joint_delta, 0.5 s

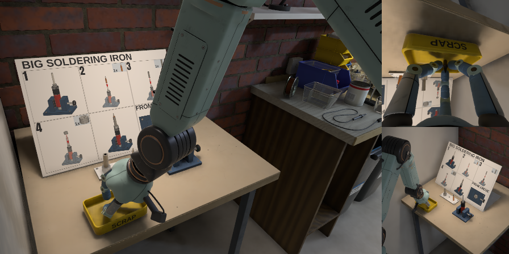R joints -29 35 124 1 -19 -59, 434 279 33, 45 31 -84, -1 94 35, 13, tips 0 -15 146, 12 7 146, -13 7 147. Torso joints 271. Base. Camera -31 351 491, 76 -42 -49, -43 -90 9

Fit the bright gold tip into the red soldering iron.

R499483507503509498508t500497500i503502500m496503500 B500500500
